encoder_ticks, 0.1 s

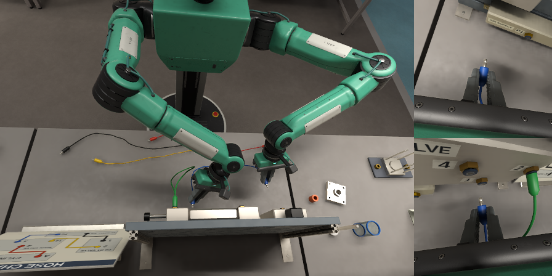R joints 107 -2 -122 81 -99 87 -106, 667 -8 133, 43 -49 -76, 0 -84 54, 13. L joints 110 50 -118 117 -110 68 -98, 599 256 137, 42 7 -90, 17 -98 0, 13. Torso joints 587. Base. Camera 828 -72 939, -44 13 -89, 3 99 13
3270,2025,663,2973,916,3038,842,13,3305,2618,701,3379,795,2817,930,13,587,0,0,2048

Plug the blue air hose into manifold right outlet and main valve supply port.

3273,2030,664,2970,917,3037,834,0,3305,2618,701,3379,795,2817,930,0,587,0,0,2048
